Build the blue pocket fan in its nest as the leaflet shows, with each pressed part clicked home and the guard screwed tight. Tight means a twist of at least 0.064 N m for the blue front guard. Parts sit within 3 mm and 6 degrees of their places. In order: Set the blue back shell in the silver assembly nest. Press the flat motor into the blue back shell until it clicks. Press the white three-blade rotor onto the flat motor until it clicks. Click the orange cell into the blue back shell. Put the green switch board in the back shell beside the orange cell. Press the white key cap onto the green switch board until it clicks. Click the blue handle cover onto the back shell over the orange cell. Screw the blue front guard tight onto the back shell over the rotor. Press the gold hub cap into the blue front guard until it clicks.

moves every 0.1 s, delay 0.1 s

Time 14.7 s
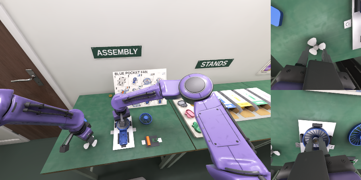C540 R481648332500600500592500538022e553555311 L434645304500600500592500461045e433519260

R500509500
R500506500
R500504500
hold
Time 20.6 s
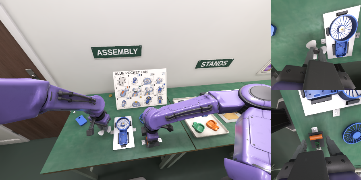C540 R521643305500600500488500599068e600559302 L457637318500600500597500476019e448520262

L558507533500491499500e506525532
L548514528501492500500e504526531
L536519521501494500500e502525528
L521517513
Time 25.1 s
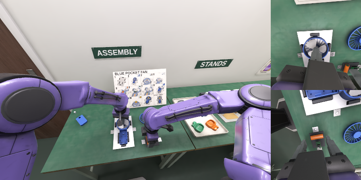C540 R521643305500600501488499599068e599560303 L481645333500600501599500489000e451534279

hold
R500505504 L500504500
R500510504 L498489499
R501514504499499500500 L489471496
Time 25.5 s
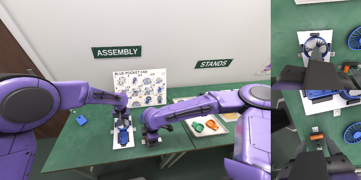C540 R521644305500600501488499599068e600560303 L481645333500600501599500489000e451533279

R501515501 L477455492
R501513498 L460455485
R500511498 L446467479500500500536
R499508500 L435483477
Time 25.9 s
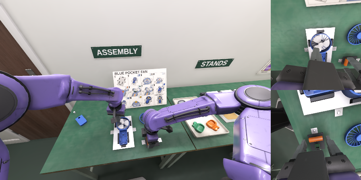C540 R521648305500600500487500599068e599561303 L473633330500600501599500489000e446527272

L430494476
R500503501 L429499475
R500501500500501500460 L429500474
R500501499500501500460 L428500474e457493474
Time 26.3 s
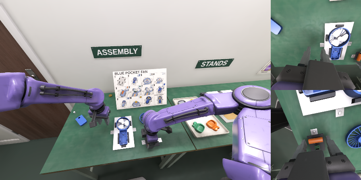C540 R521650305500600500487500599068e599562303 L453631322501600501599500489036e434521263

R500500500500500500460 L428500474e457496473
R500500500500500500490 L428501475
R500500500500500500490 L429501475
R500500500500500500490 L436501477
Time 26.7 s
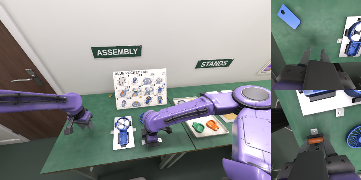C540 R521650305500600500488500599049e599562304 L431631315501600501599499489036e420519254

L446501480
L463501486
hold
L491500497
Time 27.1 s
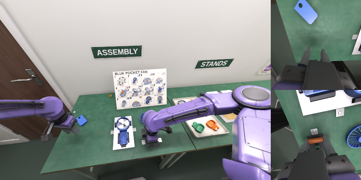C540 R522650305500600500488500599049e599562304 L415631309501600501599499489036e411519247

hold
hold
hold
R498487500e502497498
R493474500e499489497
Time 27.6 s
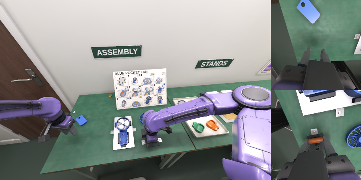C540 R521650305500600500488500599049e599562304 L413631308500600500599500489036e411519246

R477464501e484481502
R460464502e465477510
R443473503e446480518
R433484503e434486521
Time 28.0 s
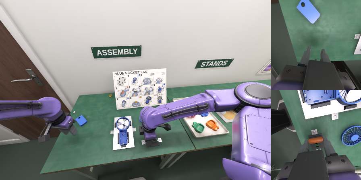C540 R516641306500600500488500599049e595558304 L413631308500600500599500489036e410519246

R428496503e429494520
R429504502e430502517
R440514502
R455520501
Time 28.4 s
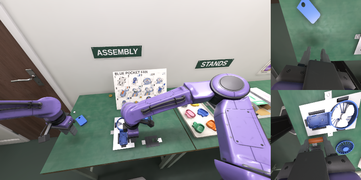C540 R496638307501600499488501599049e574555310 L414631308500600500599500489036e411519246

R473519501
hold
hold
R499502500
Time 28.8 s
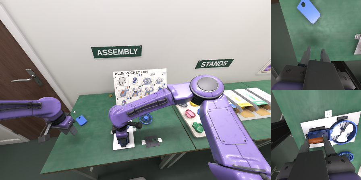C540 R484643307500600500488501599049e563558313 L414631308500600500599500489036e411519246

hold
hold
R500502499
R500504499
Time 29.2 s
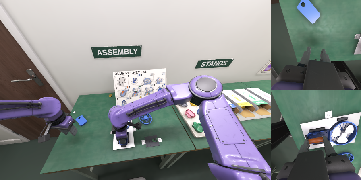C540 R484643307500600500488500599049e562558313 L414631308500600500599500489036e411519246

R501508499
R500511499
R500513500
R500512500
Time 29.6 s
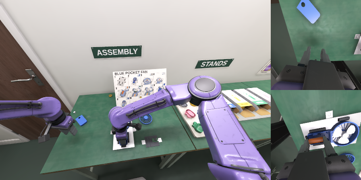C540 R484645307500600500488500599049e561559313 L413631308500600500599500489036e411519246

R500509500
hold
hold
hold
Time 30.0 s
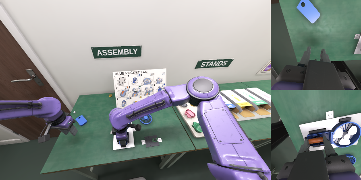C540 R484647307500600500488500599049e561560314 L413631309500600500599500489036e410519247

hold
hold
R501505499
R501506499
